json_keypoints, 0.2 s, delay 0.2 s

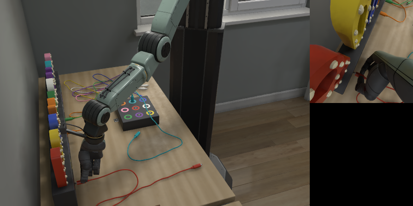R 726 -240 47, 66 12 -75, -66 -39 -64, 0, tips 24 42 128, 25 67 131, 8 54 76, -13 52 67. Base. Camera 1377 190 840, -81 -22 -53, -26 97 -1
{"arm": {"points": [647.5, -254.6, 136.8, 732.8, -236.2, 53.8, 719.7, -244.1, 40.9], "thumb": [23.8, 41.6, 128.4], "index": [25.3, 67.3, 131.4], "middle": [8.2, 53.9, 75.5], "ring": [-13.4, 52.1, 67.3]}, "base": [0.0, 0.0, 0.000]}

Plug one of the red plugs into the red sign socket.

{"arm": {"points": [650.8, -259.6, 136.9, 736.2, -241.2, 54.0, 722.7, -249.3, 40.9], "thumb": [24.9, 51.4, 124.3], "index": [26.4, 57.1, 125.8], "middle": [8.2, 53.8, 75.6], "ring": [-13.4, 52.1, 67.4]}}
